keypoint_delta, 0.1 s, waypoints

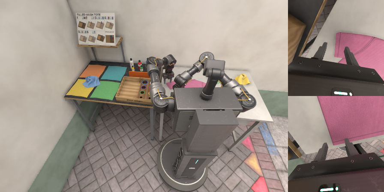R 237 1021 815, 0 100 0, 98 0 -20, 55. L 196 1023 1107, 0 100 0, 97 0 23, 56. Base. Camera 1855, -4 74 67, 100 6 0

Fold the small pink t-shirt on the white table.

R496503499498500501498501502 L501502500498500504499499500 B500500501
